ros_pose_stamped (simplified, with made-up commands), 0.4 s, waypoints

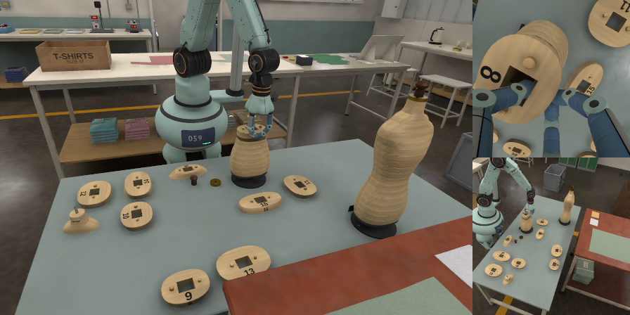R 322 157 213, -4 0 -100, 100 4 -4, 15, tips 0 -31 146, 6 5 145, -7 5 144. Base. Camera 1165 -206 635, -82 28 -49, 31 95 3
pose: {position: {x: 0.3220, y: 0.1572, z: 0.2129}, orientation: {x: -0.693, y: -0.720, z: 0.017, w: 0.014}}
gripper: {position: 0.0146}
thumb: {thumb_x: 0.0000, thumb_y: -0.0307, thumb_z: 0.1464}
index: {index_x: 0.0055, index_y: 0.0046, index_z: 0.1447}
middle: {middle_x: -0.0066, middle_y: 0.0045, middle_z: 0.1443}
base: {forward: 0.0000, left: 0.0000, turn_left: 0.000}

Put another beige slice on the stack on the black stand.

pose: {position: {x: 0.3232, y: 0.1575, z: 0.2052}, orientation: {x: -0.693, y: -0.721, z: 0.017, w: 0.014}}
gripper: {position: 0.0000}
thumb: {thumb_x: 0.0000, thumb_y: -0.0052, thumb_z: 0.1354}
index: {index_x: -0.0035, index_y: -0.0144, index_z: 0.1337}
middle: {middle_x: 0.0021, middle_y: -0.0124, middle_z: 0.1343}
base: {forward: 0.0001, left: -0.0002, turn_left: 0.000}
